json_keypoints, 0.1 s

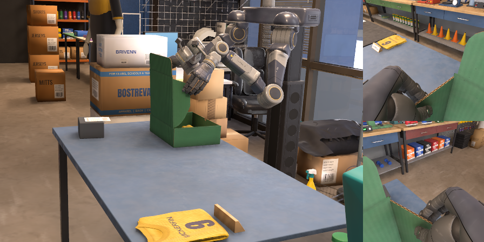R 591 -67 1057, 52 24 -82, 49 -87 5, 0, tips 16 40 123, 21 54 125, 4 53 125, -13 51 121, -28 51 109. L 596 250 1057, 51 -25 -82, -51 -86 -5, 0, tips 15 -40 124, 20 -54 127, 4 -52 124, -12 -51 120, -27 -49 109. Base. Camera 1442 1995 1385, -42 -88 -23, -91 42 3
{"right": {"points": [529.0, -95.9, 1155.1, 586.3, -58.1, 1056.2, 596.0, -75.5, 1057.2], "thumb": [15.7, 40.1, 123.4], "index": [20.9, 53.7, 125.0], "middle": [4.1, 52.8, 124.8], "ring": [-12.6, 50.9, 121.0], "little": [-27.9, 50.9, 109.4]}, "left": {"points": [534.5, 280.4, 1155.8, 591.0, 241.6, 1056.8, 601.1, 258.8, 1057.8], "thumb": [15.1, -39.8, 124.2], "index": [20.3, -53.6, 126.5], "middle": [4.3, -52.0, 124.5], "ring": [-12.4, -51.2, 120.3], "little": [-27.3, -49.0, 109.4]}, "base": [0.0, 0.0, 0.000]}

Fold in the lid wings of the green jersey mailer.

{"right": {"points": [524.1, -95.2, 1151.8, 585.4, -56.3, 1055.8, 595.2, -73.6, 1057.1], "thumb": [16.5, 53.1, 118.5], "index": [20.4, 45.3, 121.6], "middle": [4.4, 48.5, 122.8], "ring": [-12.1, 49.4, 120.1], "little": [-27.9, 50.8, 109.4]}, "left": {"points": [529.9, 279.6, 1152.3, 590.2, 239.9, 1055.9, 600.4, 257.1, 1057.3], "thumb": [13.4, -54.7, 118.2], "index": [19.6, -38.3, 121.1], "middle": [4.4, -50.7, 123.8], "ring": [-11.9, -50.9, 120.5], "little": [-27.2, -49.6, 109.4]}, "base": [0.1, 0.1, 0.000]}
